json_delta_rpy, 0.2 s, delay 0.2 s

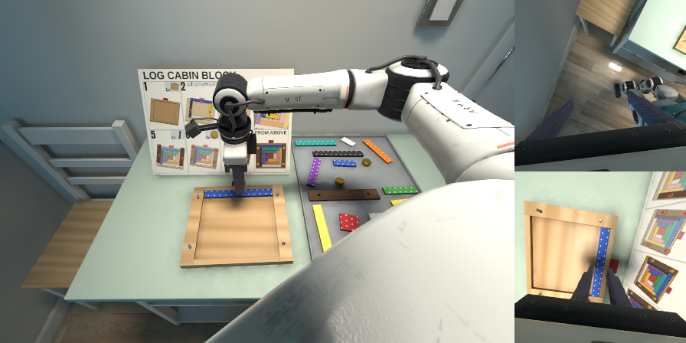R 472 -218 57, 0 0 -100, 85 -53 0, 31. L 260 402 307, 0 0 -100, 0 -100 0, 128. Base. Head -34 48. Camera 135 -44 524, 55 -38 -74, -56 -83 0

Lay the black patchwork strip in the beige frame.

{"right": {"position": {"x": -15.8, "y": -42.7, "z": 4.4}}}
